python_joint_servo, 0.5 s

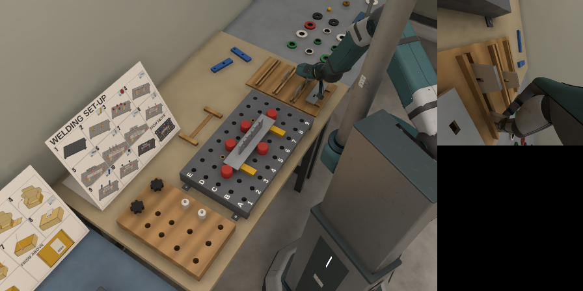R joints -77 63 96 -29 -51, 222 620 873, 54 26 -80, -43 90 0, 0, tips 15 37 125, 17 55 126, 6 44 74. Torso joints 759. Base. Camera -712 -245 2050, 31 51 -80, 86 -51 0
arm.servo_j([-1.342, 1.091, 1.678, -0.506, -0.890])
arm.gripper.move(0.000)
arm.move_thumb(0.015, 0.037, 0.125)
arm.move_index(0.017, 0.055, 0.126)
arm.move_middle(0.006, 0.044, 0.074)
torso.move(0.759)
base.move(0.000, 0.000, 0.000)

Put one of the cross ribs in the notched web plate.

arm.servo_j([-1.342, 1.072, 1.689, -0.498, -0.890])
arm.move_thumb(0.016, 0.050, 0.120)
arm.move_index(0.019, 0.042, 0.121)
arm.move_middle(0.006, 0.044, 0.069)
